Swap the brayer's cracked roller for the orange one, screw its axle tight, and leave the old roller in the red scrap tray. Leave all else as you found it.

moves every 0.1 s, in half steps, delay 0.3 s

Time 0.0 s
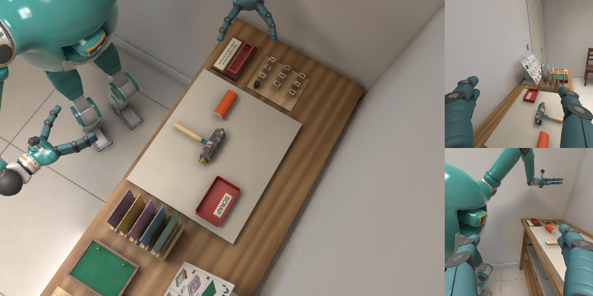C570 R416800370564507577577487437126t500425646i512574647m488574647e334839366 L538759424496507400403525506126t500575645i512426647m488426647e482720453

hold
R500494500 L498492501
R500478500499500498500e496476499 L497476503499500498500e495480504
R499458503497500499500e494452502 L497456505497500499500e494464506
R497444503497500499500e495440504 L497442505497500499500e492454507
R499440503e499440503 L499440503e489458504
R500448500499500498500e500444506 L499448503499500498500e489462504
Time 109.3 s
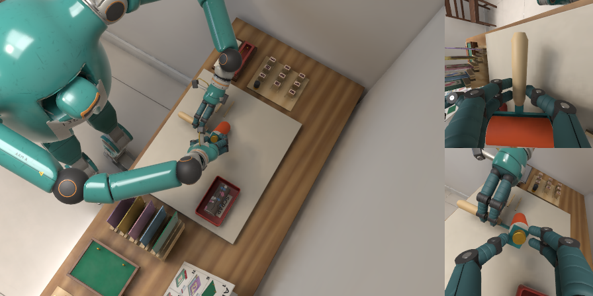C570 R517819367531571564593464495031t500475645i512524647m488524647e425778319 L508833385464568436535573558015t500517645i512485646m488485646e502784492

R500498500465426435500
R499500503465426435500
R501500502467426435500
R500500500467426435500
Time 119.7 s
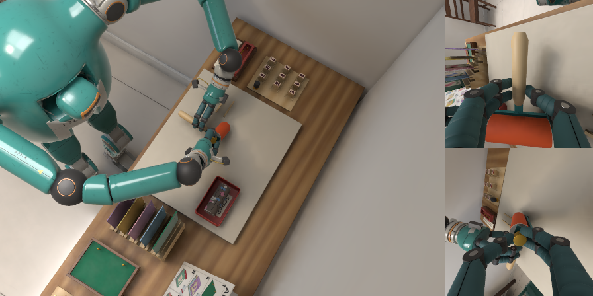C570 R517819367532570564485570430011t500484645i512510645m488516647e425774317 L508833385464568437536573558015t500516645i512484646m488485646e502784492

Ri500497499
Rt500509496i500498499m500488495
Rt500503499i500499500m500496499
Rt500499500i500501500m500501500
Rt500498500i500502500m500502500
Rt500497500i500504500m500503500
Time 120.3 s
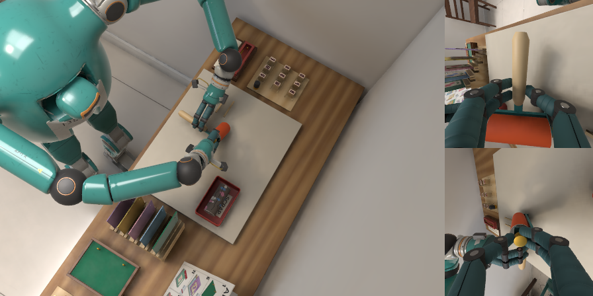C570 R517819367532571563468571437011t500485645i512509645m488517647e425773317 L508833385464568437536573558015t500517645i512484646m488485646e502784492

Rt500496500i500505500m500504500
Rt500491500i500514501m500506500
Rt500491500i500515501m500504500
Rt500495500i500511501
Rt500499500i500504500
R499498498i500501500m500501499
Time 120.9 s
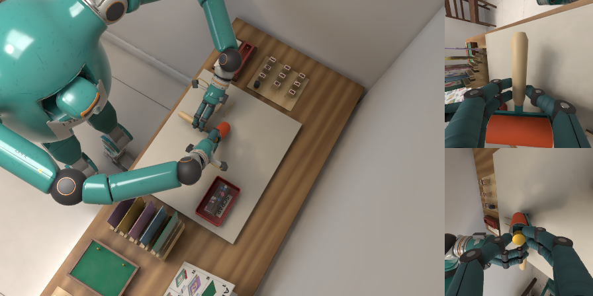C570 R517819367531571563468571437022t500479645i512515645m488522647e425773317 L508833385464568436536573558015t500517645i512484646m488485646e502784492

R495488489
R489474478t500499500m500502499
R486464469m500502500
R483460465t500497500i500502500m500503500
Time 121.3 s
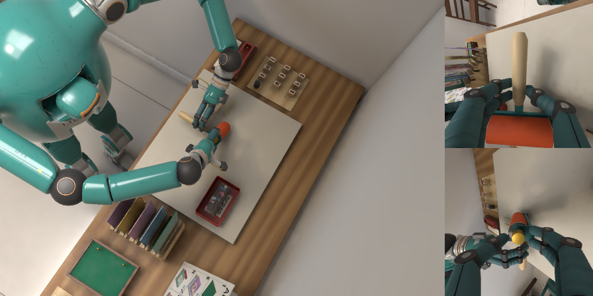C570 R517819367531571563468571437033t500474645i512525646m488524647e425773317 L508833385464568436535573558015t500517645i512484646m488485646e502784492

R477454459
R469448455499498498500t500497500i500503500m500503500 L500500500502500499500
R453448462497490490500 L496502495509500495500
R439454473493482485500t500498500i500503500m500502500 L493504492517500488500
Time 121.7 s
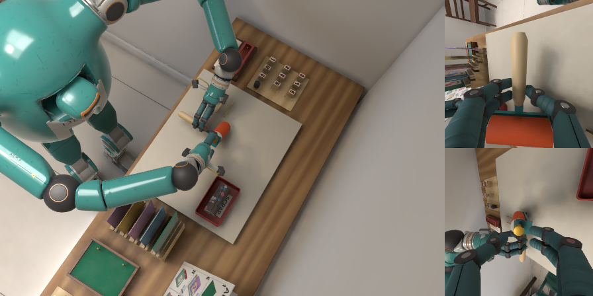C570 R514812361532571563468571437035t500473645i512525646m488526646e422770311 L508833385464568436535573558015t500517645i512484646m488485646e502784492

R433462481490478482500e445484446 L490506488524500484500
R432466490490476480500t500498500i500502500m500502500e445486452 L490508488528500483500
R433470494489474478500e447492458 L490508488530500482500
R434470495489474478500t500498500i500502500m500502500 L492508488528500483500
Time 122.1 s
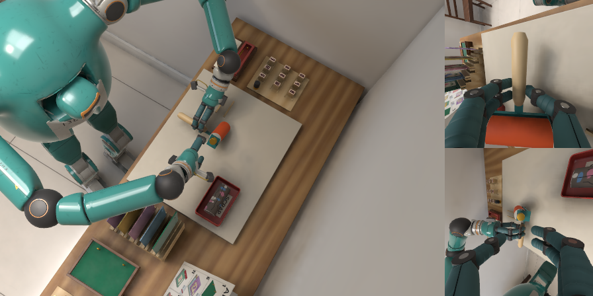C570 R503800352532571563479570432042t500470645i512529646m488529646e410765297 L507834384468575443539566565015t500517645i512484646m488485646e506781488

R433474494490474480500 L492510488528500483500
R433472494489476478500t500498500i500502500m500502500 L492510488528500483500
R436472495489476478500 L493510490528500483500
R437474494490476480500t500498500i500502500m500502500 L493512490528500483500
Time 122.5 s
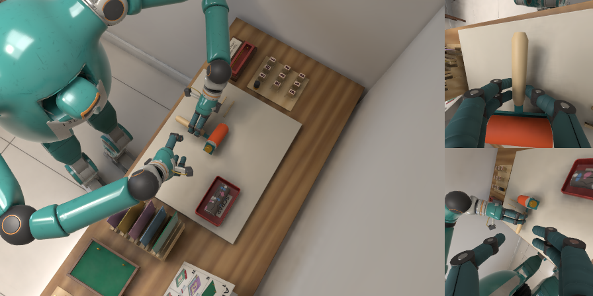C570 R488794350532571563504566425045t500468645i512531646m488530646e398763289 L506837382478590461546544577015t500516645i512484646m488485646e511780477

R450478495493480485500 L495512489528500481500
R463486497495486491500 L495512491528500481500
R481492500496492495500 L496512493524500484500
L496510495520500490500t500478490i500517494m500518492
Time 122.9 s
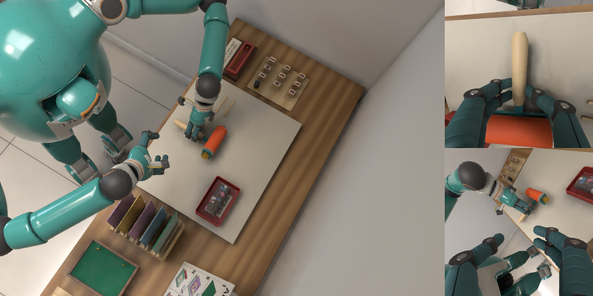C570 R476788349532571563525558422048t500467645i512532646m488532646e389762284 L504839380489597479550523583015t500516645i512484646m488485646e514782467

L497504497511500495500t500492497i500506498m500506498
Lt500501500i500499500m500499500
L500500500t500502500i500498500m500498500
Lt500502500i500497500m500497500
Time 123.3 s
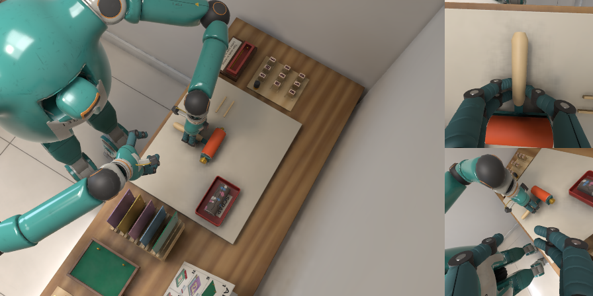C570 R471786349532571563533554423050t500466645i512533646m488533646e386762283 L504842379501600498552502586015t500517645i512484646m488485646e516784454

Lt500503500i500496500m500496500
Lt500507500i500494500m500493500
hold
hold
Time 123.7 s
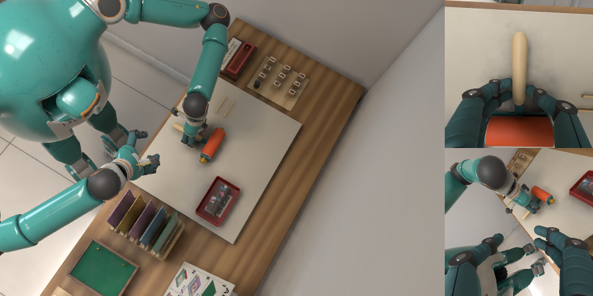C570 R471786349531571563533554423050t500466645i512533646m488533646e386762283 L504842379502600499552500586021t500520646i512481647m488482646e516784453

Li500498500
hold
hold
L500484500t500502500i500497500m500497500
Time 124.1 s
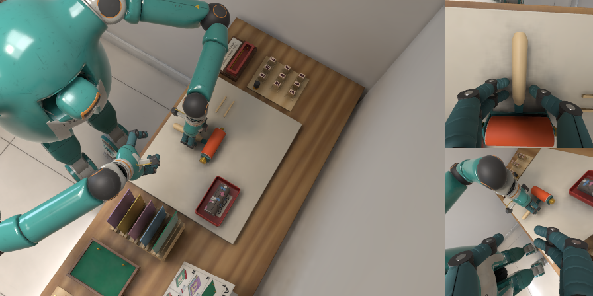C570 R471786349531571563533554423050t500466645i512533646m488533646e386762283 L504842379501600499552500586033t500526646i512476647m488476646e516784453

L501468502t500504500i500496500m500495500
L503456503496500499500t500504500i500496500
L506450506491502499500t500504500i500496500m500496500
L514442512484502495500
L520436519477502494500t500503500i500497500m500497500
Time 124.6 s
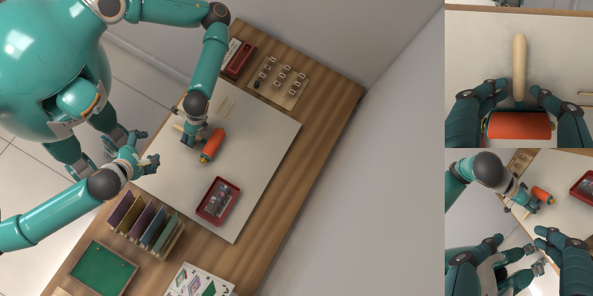C570 R471786349531571563533554423050t500466645i512533646m488533646e386762283 L504839379501600499552500586038t500528646i512473647m488473646e517783453

R500500500 L524430524473504494500m500498500
L527426525470504492500t500502500i500498500m500498500
L527426525470504492500
L525432521473504494500
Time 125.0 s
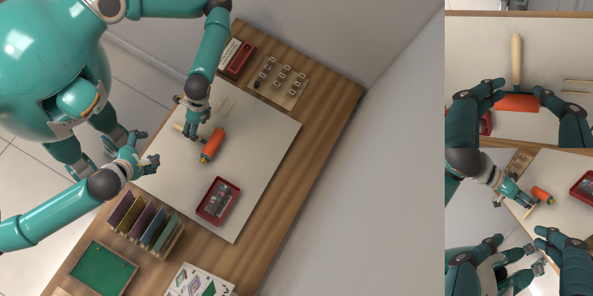C570 R471786349531571563533555423050t500466645i512533646m488533646e386762283 L507826381504599487553508585045t500532646i512469647m488469646e517775462

L520448517477504494500i500499500
L512466511484502497500
L506484505
hold
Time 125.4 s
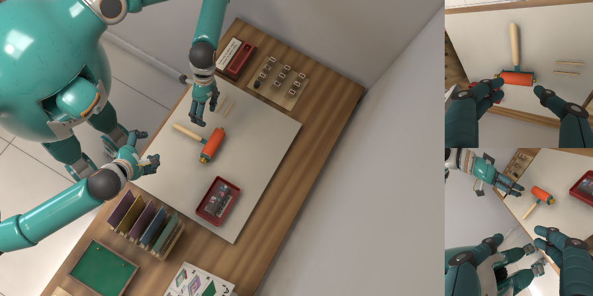C570 R471786349531571563533555423050t500466645i512533646m488533646e386762283 L513811386509594466556523580049t500534646i512468647m488468646e513762480

L502500499500500500500
hold
hold
hold
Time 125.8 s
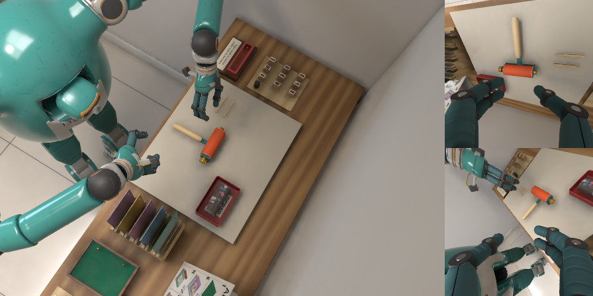C570 R471786349531571563533555423050t500466645i512533646m488533646e386762283 L514806387510591460557528577049t500534646i512467647m488468646e510757485

hold
hold
hold
hold
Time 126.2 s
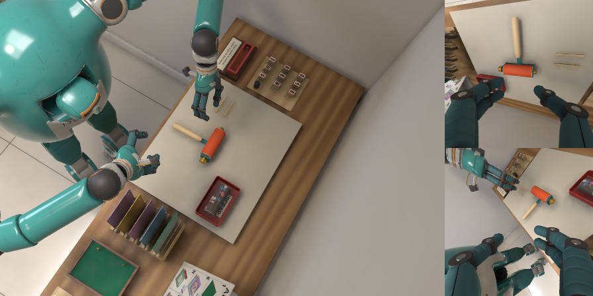C570 R471786349531571563533554423050t500466645i512533646m488533646e386762283 L514806387510591459557528577049t500534646i512467647m488468646e510757486

hold
hold
hold
hold
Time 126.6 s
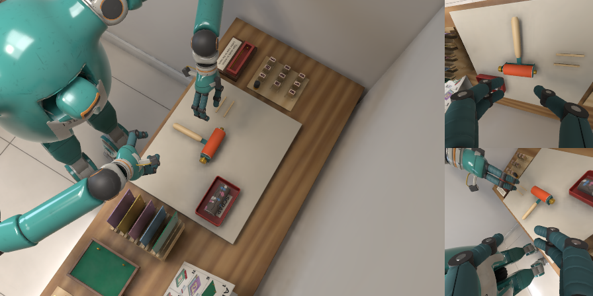C570 R471786349531571563533554423050t500466645i512533646m488533646e386762283 L514806387510591460557528577049t500534646i512467647m488468646e510757486

done
